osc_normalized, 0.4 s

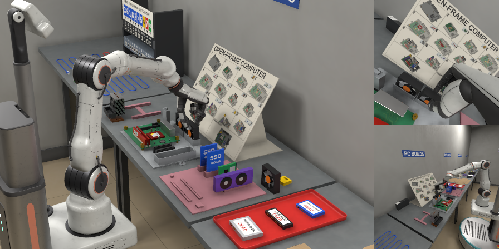R 618 204 893, 1 0 -100, 99 -13 1, 14, tips 22 42 177, 22 89 179, 9 64 89, -15 61 79, -31 60 73. Base. Camera -586 -1582 1888, 50 76 -42, 83 -55 0

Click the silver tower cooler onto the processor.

[0.000, 0.000, 0.000, 0.000, 0.000, 0.000, 0.71, -0.001, -0.015, -0.001, -0.001, 0.034, -0.006, -0.005, -0.012, 0.083, 0.008, -0.037, 0.060, -0.001, -0.014, 0.045, 0.000, 0.000, 0.000]
